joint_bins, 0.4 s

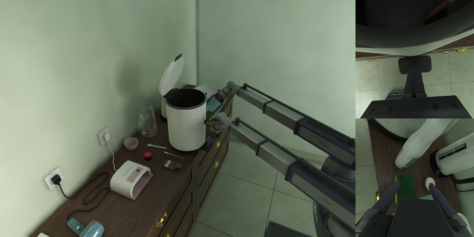R joints 34 208 215 42 -76 -119, 869 -534 86, 57 40 -72, 82 -29 49, 80. L joints -31 152 182 -9 -75 32, 746 -213 29, 29 -1 -96, -1 -100 0, 0. Torso joints 567. Camera 362 858 1020, 40 -72 -57, -89 -46 -5

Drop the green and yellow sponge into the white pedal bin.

119 133 133 81 118 146 254 128 128 128 128 128 128 0 128
